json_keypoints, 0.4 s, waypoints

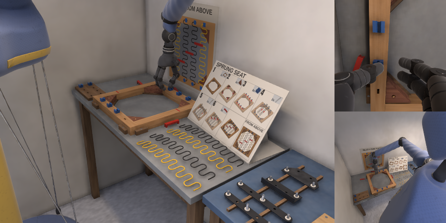R 761 -276 74, -5 3 -100, -93 37 6, 27, tips 0 -24 176, 15 26 178, -15 26 178. Base. Camera -541 -1128 696, 75 49 -45, 55 -84 0
{"arm": {"points": [766.9, -279.0, 194.3, 783.1, -284.4, 73.2, 739.2, -266.7, 75.8], "thumb": [0.0, -24.4, 175.8], "index": [15.2, 25.6, 177.8], "middle": [-15.2, 25.5, 178.2]}, "base": [0.0, 0.0, 0.000]}

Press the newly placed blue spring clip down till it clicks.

{"arm": {"points": [767.4, -279.2, 199.7, 786.4, -285.7, 78.2, 734.8, -265.1, 81.7], "thumb": [0.0, -32.0, 178.4], "index": [15.2, 25.8, 177.8], "middle": [-15.2, 25.7, 178.2]}, "base": [0.1, 0.0, 0.000]}
